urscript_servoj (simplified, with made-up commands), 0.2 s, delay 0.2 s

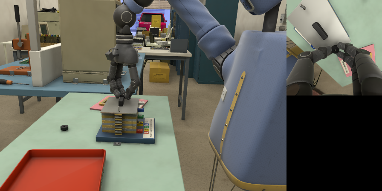R joints 143 27 -114 131 -60 36 -125, 517 -52 121, 0 0 -100, 75 -66 0, 14, tips 0 -19 176, 15 18 178, -15 18 178. Torso joints 462. Base. Camera 455 829 379, -1 -96 -29, -100 0 3
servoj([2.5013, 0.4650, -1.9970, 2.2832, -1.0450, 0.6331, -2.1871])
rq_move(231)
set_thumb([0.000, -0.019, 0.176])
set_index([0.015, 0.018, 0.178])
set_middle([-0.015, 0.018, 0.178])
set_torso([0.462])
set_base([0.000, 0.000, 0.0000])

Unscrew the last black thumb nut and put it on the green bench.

servoj([2.5278, 0.4623, -2.0205, 2.2843, -1.0201, 0.6433, -2.7658])
rq_move(255)
set_thumb([0.000, -0.014, 0.174])
set_index([0.015, 0.013, 0.176])
set_middle([-0.015, 0.013, 0.176])
set_base([0.000, 0.000, 0.0001])
